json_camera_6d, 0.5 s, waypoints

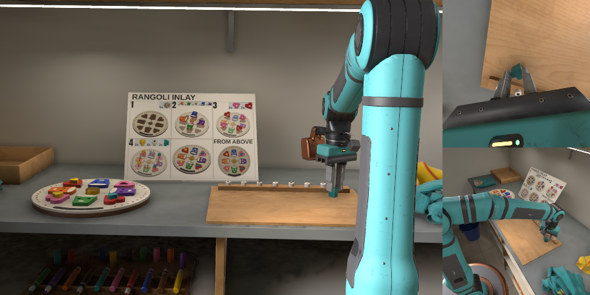R 317 109 1391, -2 98 19, -86 8 -51, 23. Camera 404, 2 -98 -19
{"arm": {"position": [0.317, 0.109, 1.391], "rotation": [0.512, 0.174, -0.841, -0.859, 0.085, -0.505], "gripper": 0.023}}

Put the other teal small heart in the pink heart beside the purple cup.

{"arm": {"position": [0.273, 0.071, 1.386], "rotation": [0.520, 0.168, -0.838, -0.854, 0.084, -0.513], "gripper": 0.021}}
